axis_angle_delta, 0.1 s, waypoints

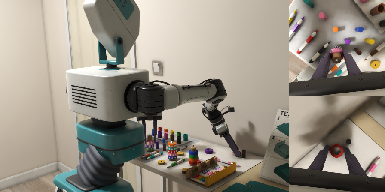R 644 -201 19, 30 -40 -86, -79 -61 0, 52. L 400 156 55, -1 0 -100, 79 -61 -1, 41. Base. Camera -676 -1018 618, 65 73 -20, 74 -67 -4

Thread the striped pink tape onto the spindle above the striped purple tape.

right position: 0.0 0.0 0.1; rotation: 0.90 0.43 0.02 0.3; gripper: 3.8
left position: 0.0 0.0 0.0; rotation: 0.52 -0.76 0.39 0.7; gripper: 5.2
base: 0.0 0.0 0.0
